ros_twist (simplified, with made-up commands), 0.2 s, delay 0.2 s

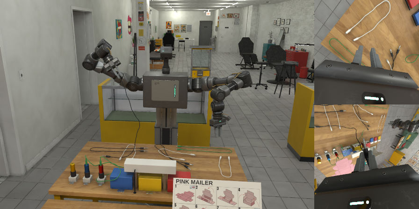R 381 -295 597, 21 59 -78, -29 80 53, 13. L 423 391 203, 11 8 -99, 58 -82 0, 23. Base. Camera 2122 129 943, -95 -9 -30, -10 100 0

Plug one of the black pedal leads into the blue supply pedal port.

right_twist: {linear: {x: -0.012, y: 0.020, z: 0.214}, angular: {x: 0.49, y: -0.27, z: -0.47}}
right_gripper: {position: 0.000}
left_twist: {linear: {x: 0.000, y: 0.000, z: 0.000}, angular: {x: 0.00, y: 0.00, z: 0.00}}
left_gripper: {position: 0.023}
cmd_vel: {linear: {x: 0.000, y: 0.000}, angular: {z: 0.00}}
